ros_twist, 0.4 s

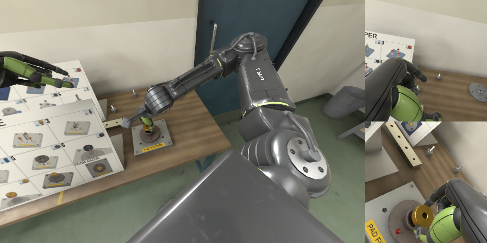R 426 -130 998, -1 1 -100, 99 14 -1, 20, tips 16 23 124, 15 72 125, 7 45 62, -10 42 56, -22 42 51. L 523 14 1236, 0 -73 -69, -100 -1 0, 40, tips 15 -9 124, 15 -85 125, 6 -43 74, -10 -40 66, -22 -39 59. Base. Head -39 51. Camera 83 -49 1420, 49 -39 -78, -63 -78 0

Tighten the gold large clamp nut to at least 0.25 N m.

right_twist: {linear: {x: 0.002, y: -0.001, z: 0.001}, angular: {x: -0.01, y: -0.01, z: -1.75}}
right_gripper: {position: 0.005}
right_thumb: {thumb_x: 0.000, thumb_y: 0.000, thumb_z: 0.000}
right_index: {index_x: 0.000, index_y: 0.000, index_z: 0.000}
right_middle: {middle_x: 0.000, middle_y: 0.000, middle_z: 0.000}
right_ring: {ring_x: 0.000, ring_y: 0.000, ring_z: 0.000}
right_little: {little_x: 0.000, little_y: 0.000, little_z: 0.000}
left_twist: {linear: {x: 0.000, y: 0.002, z: 0.000}, angular: {x: 0.00, y: 0.00, z: 0.00}}
left_gripper: {position: 0.040}
left_thumb: {thumb_x: 0.000, thumb_y: 0.000, thumb_z: 0.000}
left_index: {index_x: 0.000, index_y: 0.000, index_z: 0.000}
left_middle: {middle_x: 0.000, middle_y: 0.000, middle_z: 0.000}
left_ring: {ring_x: 0.000, ring_y: 0.000, ring_z: 0.000}
left_little: {little_x: 0.000, little_y: 0.000, little_z: 0.000}
cmd_vel: {linear: {x: 0.000, y: 0.000}, angular: {z: 0.000}}
head: {pan: 0.00, tilt: 0.00}
